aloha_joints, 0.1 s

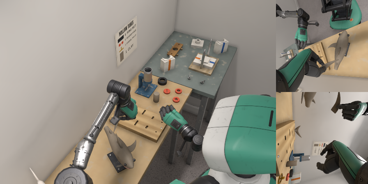R joints 62 51 -96 131 -44 -85 43, 485 -131 162, 83 -50 -25, 55 67 50, 16, tips 15 25 124, 15 68 126, 6 44 74, -10 40 66, -22 39 59. L joints 99 43 -75 102 93 -88 -73, 505 116 257, 58 23 -78, 44 73 53, 0, tips 15 -39 124, 16 -55 126, 7 -45 63, -10 -43 56, -22 -42 51. Torso joints 274. Base. Camera -103 436 1056, 59 -41 -69, -57 -82 -1
[1.721, 0.742, -1.306, 1.786, 1.629, -1.532, -1.274, 0.00, 0.015, -0.039, 0.124, 0.016, -0.055, 0.126, 0.007, -0.045, 0.063, -0.010, -0.043, 0.056, -0.022, -0.042, 0.051, 1.088, 0.892, -1.671, 2.292, -0.760, -1.484, 0.754, 0.16, 0.015, 0.025, 0.124, 0.015, 0.068, 0.126, 0.006, 0.044, 0.074, -0.010, 0.040, 0.066, -0.022, 0.039, 0.059, 0.274, 0.000, 0.000, 0.000]

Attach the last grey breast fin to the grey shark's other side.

[1.702, 0.863, -1.306, 1.920, 1.564, -1.505, -1.412, 0.00, 0.016, -0.052, 0.120, 0.018, -0.043, 0.121, 0.006, -0.045, 0.062, -0.010, -0.043, 0.056, -0.022, -0.042, 0.051, 1.092, 1.024, -1.617, 2.309, -0.627, -1.398, 0.900, 0.16, 0.015, 0.025, 0.124, 0.015, 0.068, 0.126, 0.006, 0.044, 0.074, -0.010, 0.040, 0.066, -0.021, 0.039, 0.060, 0.274, 0.000, 0.000, 0.000]
